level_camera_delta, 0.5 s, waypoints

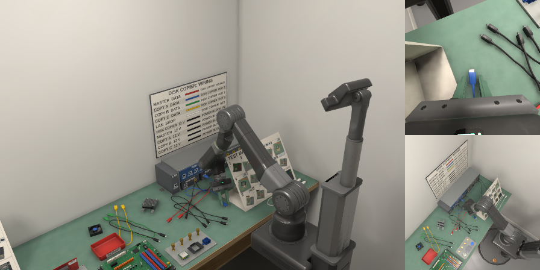R 71 1172 1555, 17 86 -47, -94 -1 -35, 26. Base. Camera 1189, -2 44 90, 100 4 0

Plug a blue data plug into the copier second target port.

R500501500500500500474 B500500500
